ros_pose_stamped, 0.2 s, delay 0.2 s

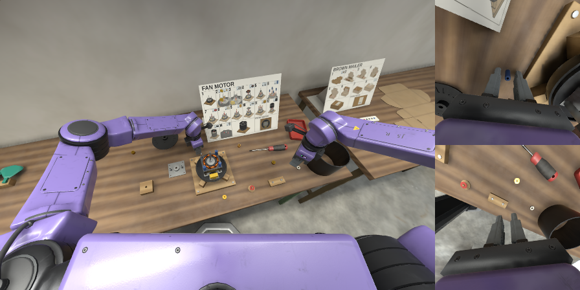R 392 -308 171, 0 0 -100, 80 -60 0, 18. L 531 109 25, 0 0 -100, -89 -45 0, 30. Base. Head 0 57. Camera 120 0 713, 54 0 -84, 0 -100 0
right_pose: {position: {x: 0.3917, y: -0.3083, z: 0.1710}, orientation: {x: 0.896, y: 0.445, z: -0.002, w: 0.001}}
right_gripper: {position: 0.0179}
left_pose: {position: {x: 0.5315, y: 0.1087, z: 0.0251}, orientation: {x: -0.851, y: 0.526, z: 0.000, w: 0.001}}
left_gripper: {position: 0.0298}
base: {forward: 0.0000, left: 0.0000, turn_left: 0.000}
head: {pan: 0.002, tilt: 1.001}

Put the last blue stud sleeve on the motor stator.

right_pose: {position: {x: 0.3917, y: -0.3084, z: 0.1710}, orientation: {x: 0.896, y: 0.445, z: -0.001, w: 0.002}}
left_pose: {position: {x: 0.5314, y: 0.1086, z: 0.0251}, orientation: {x: -0.851, y: 0.526, z: 0.000, w: 0.001}}
left_gripper: {position: 0.0000}
base: {forward: 0.0001, left: 0.0000, turn_left: 0.000}
head: {pan: 0.002, tilt: 0.999}
